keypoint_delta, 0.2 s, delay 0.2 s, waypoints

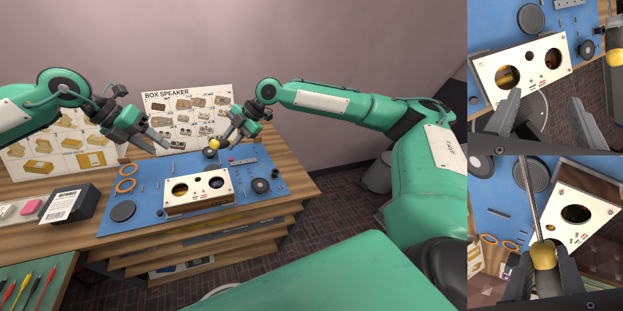R -21 359 429, -58 80 -14, 61 31 -73, 27. L -213 303 345, 53 84 11, 84 -50 -21, 55. Base. Camera 575, 0 70 72, 100 0 0

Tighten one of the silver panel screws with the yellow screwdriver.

R493493468499492479452464508 L564484519525459533543486484 B500500500
